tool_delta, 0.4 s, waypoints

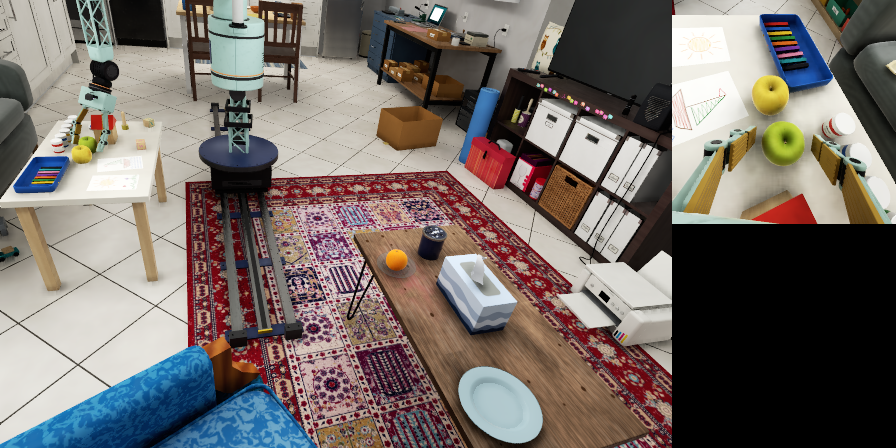R -1033 847 1699, -20 88 -44, -97 -12 19, 107. Base. Camera 887, 7 56 83, 99 -12 0

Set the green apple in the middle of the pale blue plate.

R500500500500500500463
